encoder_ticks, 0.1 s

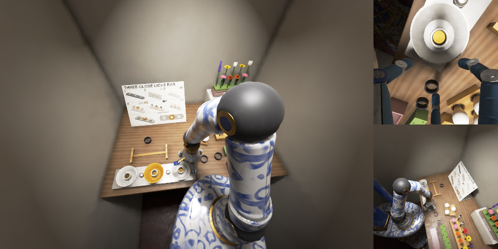R joints -40 19 0 140 -2 21 25, 289 188 87, 1 -1 -100, 96 29 1, 93, tips 0 -55 147, 47 27 147, -48 27 147. Torso joints 578. Base. Camera 14 164 777, 61 11 -79, 17 -98 0
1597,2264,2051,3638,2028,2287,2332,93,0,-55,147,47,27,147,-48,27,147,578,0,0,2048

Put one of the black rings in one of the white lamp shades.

1720,2280,2049,3630,2029,2279,2212,77,0,-50,147,37,21,147,-38,22,147,578,0,0,2048
